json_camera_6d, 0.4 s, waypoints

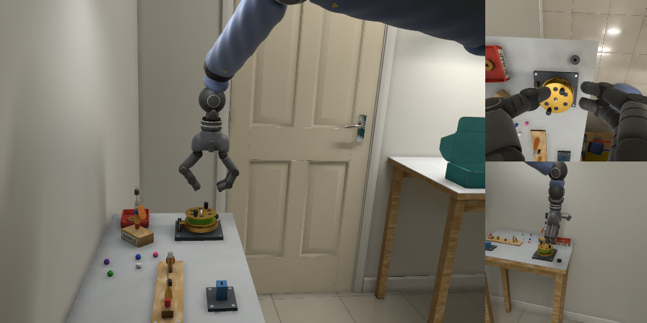R -100 80 1228, -5 97 24, 99 2 13, 48, tips 0 -37 162, 15 33 161, -15 33 161. Base. Camera 505, 5 -97 -25
{"arm": {"position": [-0.100, 0.080, 1.228], "rotation": [-0.117, -0.243, 0.963, 0.992, 0.023, 0.126], "gripper": 0.048, "thumb": [0.000, -0.037, 0.162], "index": [0.015, 0.033, 0.161], "middle": [-0.015, 0.033, 0.161]}, "base": [0.000, 0.000, 0.000]}

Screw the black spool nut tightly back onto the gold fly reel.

{"arm": {"position": [-0.088, 0.070, 1.258], "rotation": [-0.205, -0.245, 0.948, 0.978, -0.003, 0.210], "gripper": 0.037, "thumb": [0.000, -0.032, 0.161], "index": [0.015, 0.026, 0.159], "middle": [-0.015, 0.027, 0.159]}, "base": [0.000, 0.000, 0.000]}
